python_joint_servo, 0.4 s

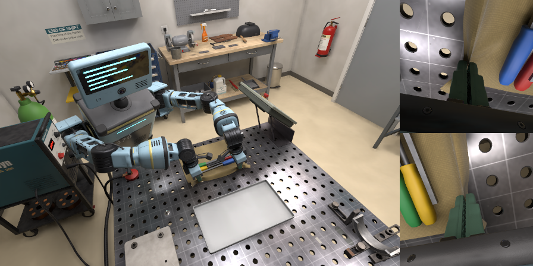R joints 134 -3 -105 62 -72 71 -4, 590 88 38, 9 18 -98, 91 -41 0, 2. L joints 129 27 -98 60 86 -90 -83, 679 280 37, 8 18 -98, -91 42 0, 2. Torso joints 328. Base. Camera 1078 -277 807, -60 49 -63, 68 73 -8
right.servo_j([2.345, -0.051, -1.824, 1.079, -1.250, 1.242, -0.069])
right.gripper.move(0.002)
left.servo_j([2.257, 0.480, -1.713, 1.046, 1.505, -1.578, -1.447])
left.gripper.move(0.002)
torso.move(0.328)
base.move(0.000, 0.000, 0.000)

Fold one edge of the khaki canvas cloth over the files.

right.servo_j([2.428, -0.039, -1.796, 1.249, -1.237, 1.251, 0.088])
right.gripper.move(0.004)
left.servo_j([2.342, 0.677, -1.708, 1.372, 1.534, -1.648, -1.329])
left.gripper.move(0.004)
torso.move(0.329)
